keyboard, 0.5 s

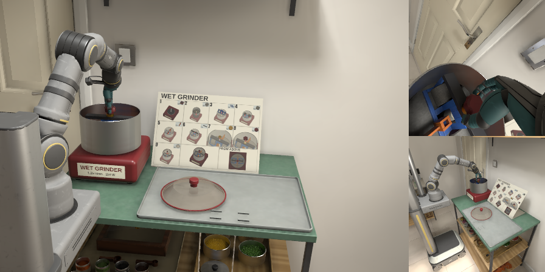R -327 465 1415, 1 100 -3, -24 3 97, 43, tips 13 11 104, 20 67 105, 5 67 105. Base. Camera 1506, 2 37 93, 100 -4 0

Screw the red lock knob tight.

> d1 r1 w1 q49 x1
